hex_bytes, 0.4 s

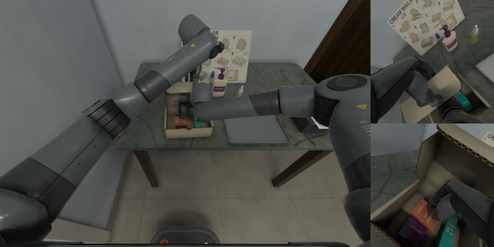R -16 531 500, -18 98 -10, -24 6 97, 0, tips 17 39 121, 24 51 124, 6 47 122, -13 47 118. L 39 378 541, -1 96 -28, -1 -28 -96, 54, tips 17 -9 123, 27 -80 125, 6 -80 124, -16 -81 121. Base. Head 0 50. Camera 1332, 0 76 65, 100 0 0

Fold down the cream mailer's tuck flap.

800800800800800800FFF8008008008008008008008008008008008007FC7AA8526D97FF80375C7F57D980E800800800800800800800800800800800800800800
